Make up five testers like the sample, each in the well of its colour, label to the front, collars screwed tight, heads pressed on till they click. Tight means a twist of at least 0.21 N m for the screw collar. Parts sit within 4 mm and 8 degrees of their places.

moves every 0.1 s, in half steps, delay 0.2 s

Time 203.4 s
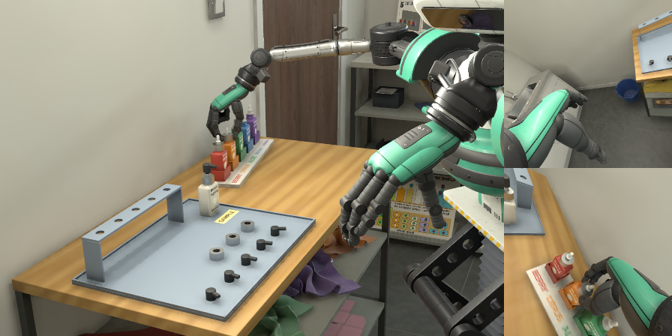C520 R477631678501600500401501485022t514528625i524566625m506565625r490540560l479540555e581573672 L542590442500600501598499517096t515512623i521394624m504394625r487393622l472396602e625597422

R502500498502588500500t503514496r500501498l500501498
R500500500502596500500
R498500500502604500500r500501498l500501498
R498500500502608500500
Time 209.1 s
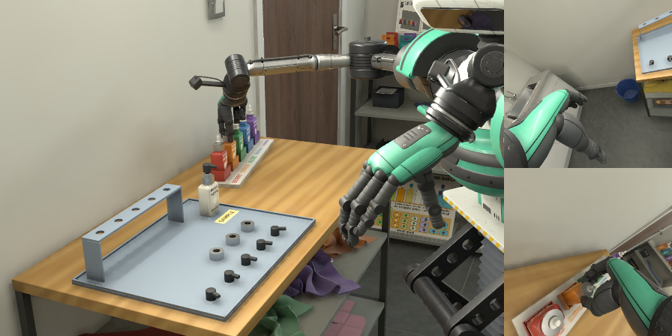C520 R477632677500600500482500598020t510530624i524564625m507566625r490543556l478541551e568581668 L542590442500600501598499517096t515512623i521394624m504394625r487393622l472396602e625597422

R502498500500522498500
Rt515531487
R504498499500504500500
R504498499t517531487i497485494
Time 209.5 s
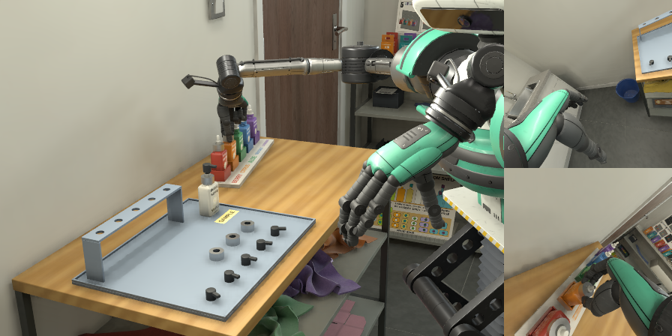C520 R477632677500600500500500600019t509530623i524563625m506565625r490543556l478542551e563584665 L542590442500600501598499517096t515512623i521394624m504394625r487393622l472396602e625597422

hold
Rt514527490i497487496m500484494
Rt506511497i498495499m500493498
R502496500t499500500i499500500m500501500
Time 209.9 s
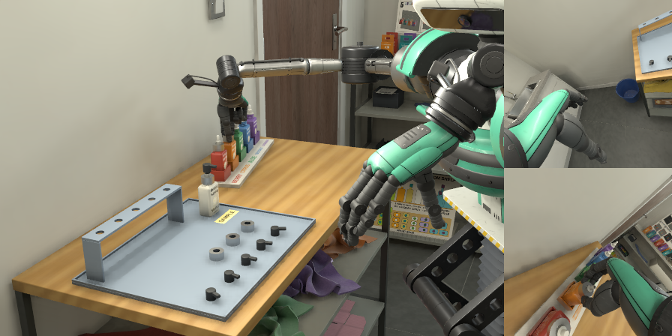C520 R477632677499600500501500600019t510530624i525563625m506565625r489543556l478542551e562584665 L542590442500600501599499517096t515512623i521394624m504394625r487393622l472396602e625597422

Rt499499500i499501500
Rt500499500i499502500m500502500
Rt501499500i500503500m500502500
Rt502496500i500504500m500504500
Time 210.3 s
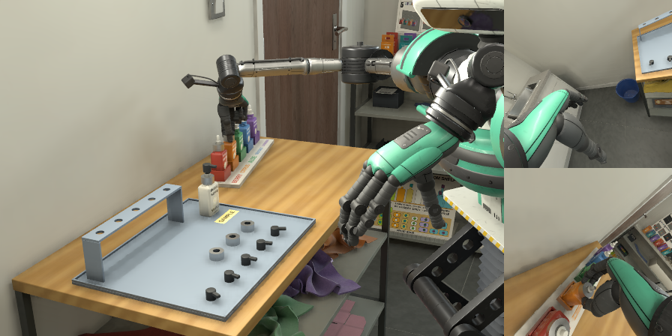C520 R477631677500600500501500600023t508528624i525565625m506567626r489543556l478542551e562584665 L542590442500600501599499517096t515512623i521394624m504394625r487393622l472396602e625597422

R500486500t504489500i500511500m500509499r500499502l500500503
R500472500t505490500m500507499r500498506l500499504
R500464500i499506500r500498504l501497506
R500466500t503498500r500499506l501499503
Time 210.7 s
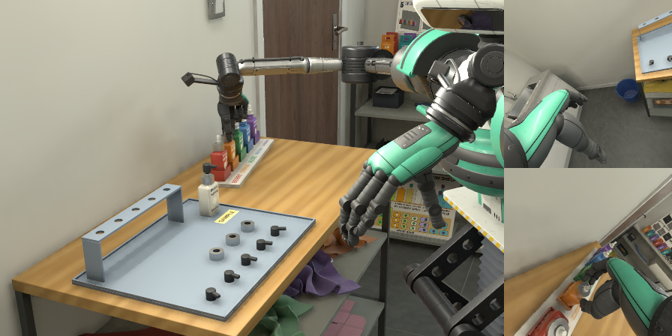C520 R477629677500600500502500600037t511521624i525573625m506574625r490542557l478542552e562584665 L542590442500600501599499517096t515512623i521394624m504394625r487393622l472396602e625597422

R500476500r500499505
Rl500500502
hold
Rr500500502
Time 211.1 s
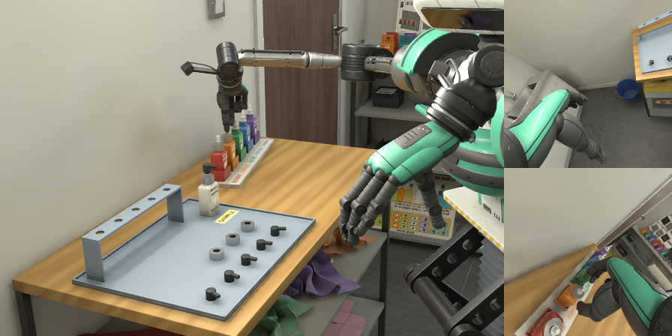C520 R477623677499600500502500600044t514517624i524576625m506576625r490540564l478541556e562583665 L542590442500600501599499517096t515512623i521394624m504394625r487393622l472396602e625597422

Rl501500501
hold
R500494498500498500500t500504500i500497500m500497500l501499501
R499480494500492500500t501505500m500498500r500500499
R496468487500484500500t500500501i500499500m501500500r500500499
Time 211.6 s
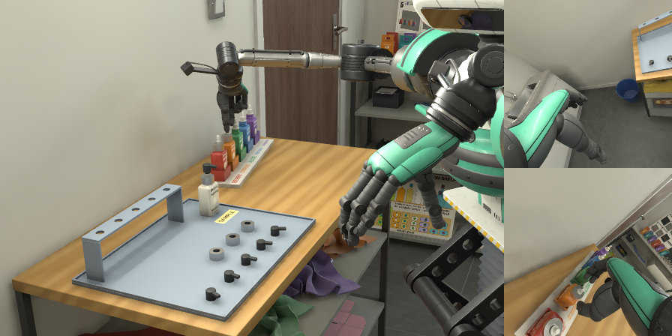C520 R477624677500600500501500600044t515517624i524576625m506576625r490540566l479540559e562583665 L542590442500600501599499517096t515512623i521394624m504394625r487393622l472396602e625597422

R493462474500476500500t500502500i500498500m500499500
R491464462500470500500t501509499i499494499m500495499r500500498l500500499
R488476453500466500500t500501500i500499500m500500501r500500501l500500501
R487496449500466500500m500500501r500500501l500500501
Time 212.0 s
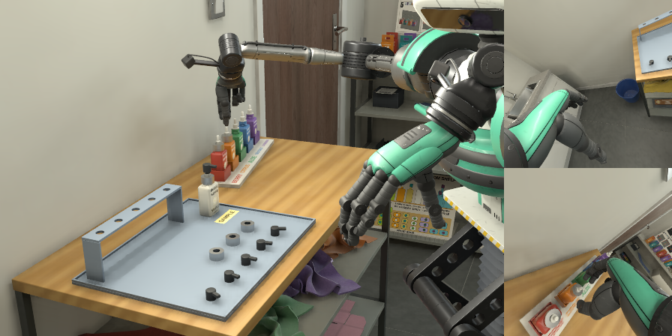C520 R476617673500600500488500599039t515520624i524573625m506574625r490540566l479539559e563581665 L542590442500600501599499517096t515512623i521394624m504394625r487393622l472396602e625597422

R485514448498466500500
R486526455498470500500t500498500
R492530468500480500500
R496526479500488500500
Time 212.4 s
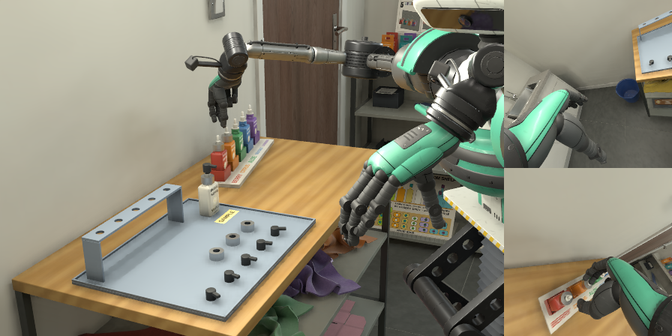C520 R473617663500600500464500593037t515521624i524573625m506573626r490540566l478539560e564581666 L542590442500600501599499517096t515512623i521394624m504394625r487393622l472396602e625597422

R498514491
hold
hold
R500510500
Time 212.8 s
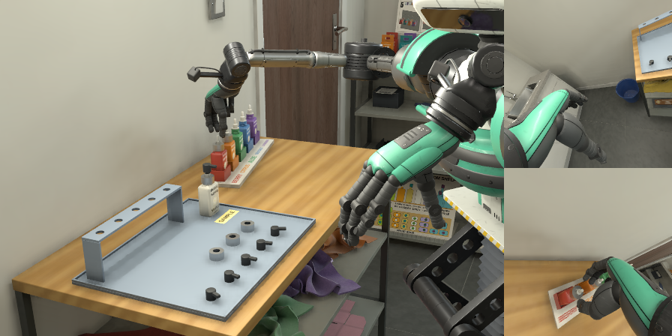C520 R472622659500600500456500590037t515520624i524573625m506573626r490540566l478539560e564582666 L542590442500600501599499517096t515512623i521394624m504394625r487393622l472396602e625597422

R502522500
R502532500
R500534500
R500532500
R500528500
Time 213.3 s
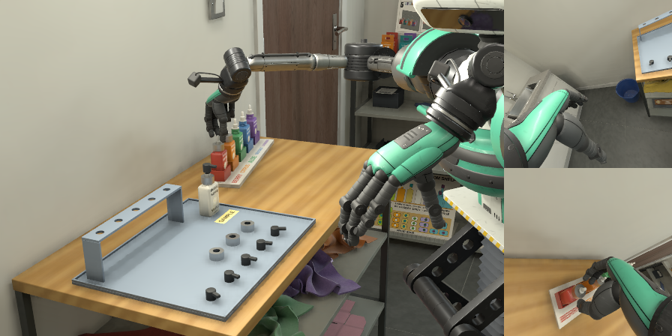C520 R473626659500600500457500590037t515520624i524573625m506573626r490540566l478539560e564583666 L542590442500600501599499517096t515512623i521394624m504394625r487393622l472396602e625597422

R500516500
hold
hold
hold
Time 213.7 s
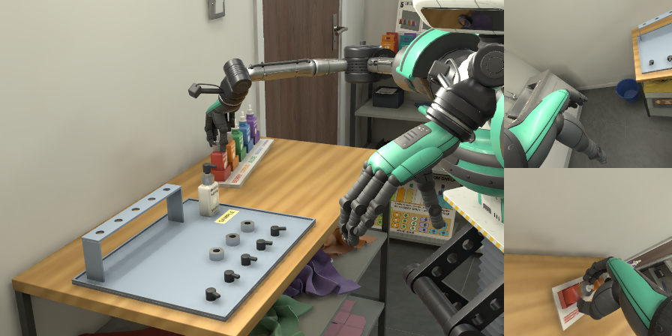C520 R472631659500600500457500590037t515520624i524573625m506573626r490540566l478539560e564584666 L542590442500600501599499517096t515512623i521394624m504394625r487393622l472396602e625597422

R502500500t500505500i500495500m500494499
hold
Ri500495500m500494500
Rt500504500i500495500m500495500
Rt500503500i500495500m500495500
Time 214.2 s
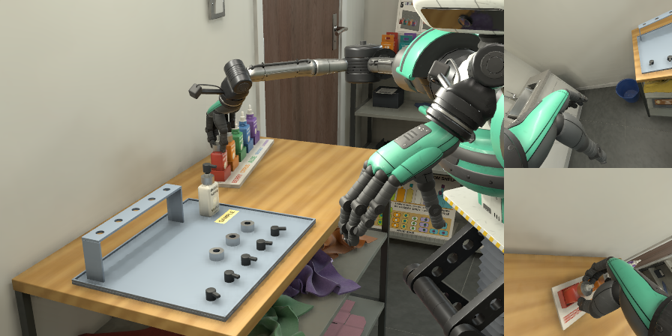C520 R473632659500600500457500590029t515524624i524569625m506568625r490540566l478539560e565584666 L542590442500600501599499517096t515512623i521394624m504394625r487393622l472396602e625597422

Rt500504500i500495500m500495500
Rt500506499i499497499m500497499r500500499
Rt502518494i499492497m500493496r500500497l501500498
Rt503530489i498487495m500488494
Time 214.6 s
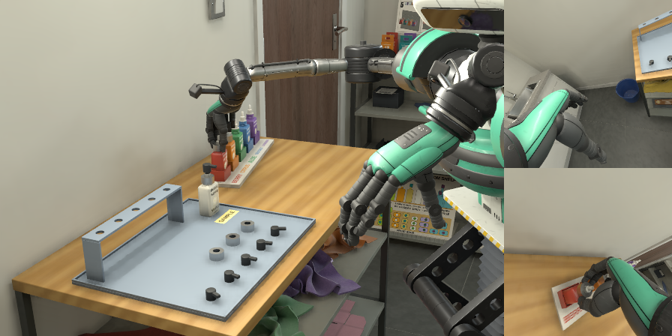C520 R473631659500600500457500590024t515526625i524565626m506564626r490540566l478539560e565584666 L542590442500600501599499517096t515512623i521394624m504394625r487393622l472396602e625597422

Rt503531488i498485495m499486494r500500497l501501497
Ri497483494m499485493r500500497l501500497
R500498500500502500500r500500497l501500497
R500498500500512500500r500500497l500500498
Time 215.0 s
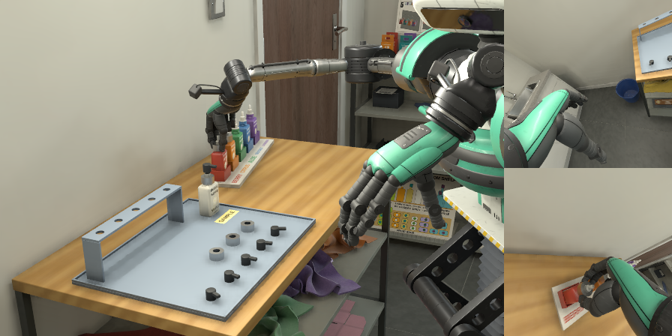C520 R473632659500600500457500590020t515529624i524565625m506564625r490540563l479540557e565584666 L542590442500600501599499517096t515512623i521394624m504394625r487393622l472396602e625597422

R500498500500524500500m500485494r500500497l500500498
R500498498500530500500
R500498500500530500500r500501497l500501498
R502500500500530500500t506530488l500501498
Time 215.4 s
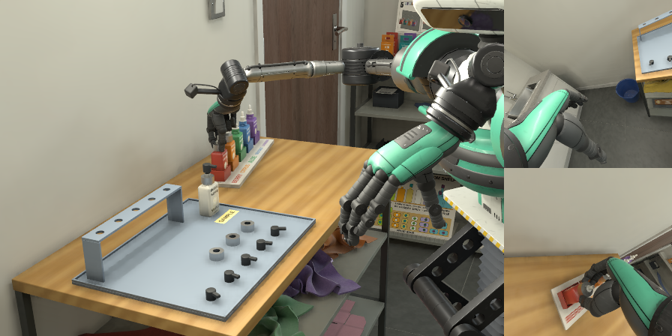C520 R473632659500600499467500595020t513529624i524564625m506564625r490540560l479539554e563585665 L542590442500600501598499517096t515512623i521394624m504394625r487393622l472396602e625597422

R502500498500530500500
R502498498500532500500t510530488i497485495r500501499l500501499
R502498500500530498500
R502498500500520498500
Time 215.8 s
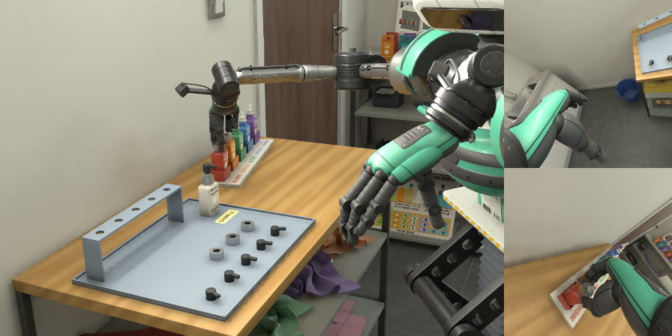C520 R472632659499600499489500599019t509529623i524563625m506565625r490541557l478540552e558587662 L542590442500600501598499517096t515512623i521394624m504394625r487393622l472396602e625597422

R502498498t514530488m499483492r500501499l500501499
R502498498500502500500
hold
Rt512523493i498489497m500487495r500501500
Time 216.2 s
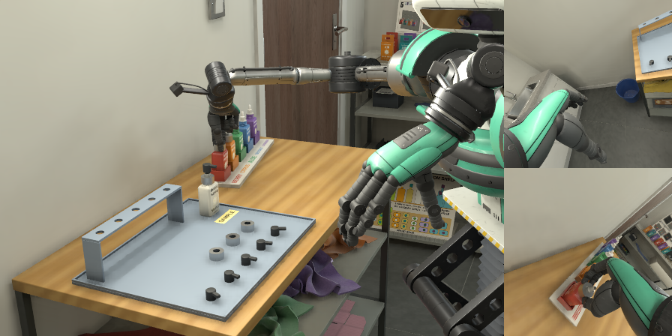C520 R472632659500600500500500600019t508529623i524563625m506565625r490542556l478542551e554589659 L542590442500600501599499517096t515512623i521394624m504394625r487393622l472396602e625597422

Rt504508498i499496499m500495498r499500500
R502496500t500499500i500501500m500501500r500499500
Rt500499500r500499500
Rt501499500i500502500m500502500
Rt501499500i500503500m500502500
